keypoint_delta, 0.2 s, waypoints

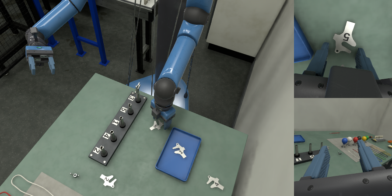R -389 652 590, 42 -6 -91, -85 -37 -37, 57. L 64 857 487, 0 100 0, -64 0 77, 57. Base. Camera 869, 0 82 58, 100 0 0

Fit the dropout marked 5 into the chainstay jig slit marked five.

R500500500 L500500500526500469474500530 B500500500
